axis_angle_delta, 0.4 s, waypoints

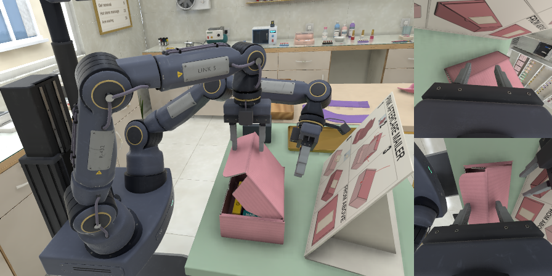R 451 -56 184, 0 0 -100, 100 -9 0, 58. L 587 -44 99, -26 -61 -75, -7 -76 64, 54. Base. Camera 463 -722 545, -16 88 -45, 99 14 -7

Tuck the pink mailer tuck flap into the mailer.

right position: 0.0 0.0 -0.1; rotation: -0.30 -0.95 0.13 0.1; gripper: 5.8
left position: -1.3 0.1 -3.4
base: 0.0 0.0 0.0
